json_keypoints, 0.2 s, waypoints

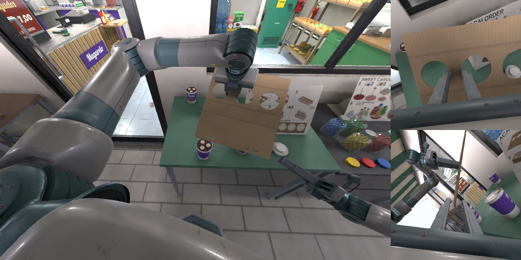R 462 -210 204, 28 94 20, 57 0 -82, 28. L 637 52 336, 57 0 -82, 1 -100 0, 30. Base. Head 21 50. Camera 127 26 670, 59 23 -77, 36 -93 0
{"right": {"points": [429.2, -323.3, 180.4, 448.6, -210.4, 223.6, 476.3, -210.4, 184.0]}, "left": {"points": [569.0, 51.7, 434.6, 637.1, 27.0, 335.7, 636.5, 77.1, 335.5]}, "base": [0.0, 0.0, 0.000], "head": [0.369, 0.878]}

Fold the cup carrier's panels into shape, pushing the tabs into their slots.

{"right": {"points": [438.7, -302.8, 185.6, 457.8, -189.8, 228.7, 485.4, -189.7, 189.0]}, "left": {"points": [569.1, 51.4, 434.7, 637.1, 31.7, 335.8, 636.6, 71.8, 335.6]}, "base": [0.2, -0.2, -0.001]}
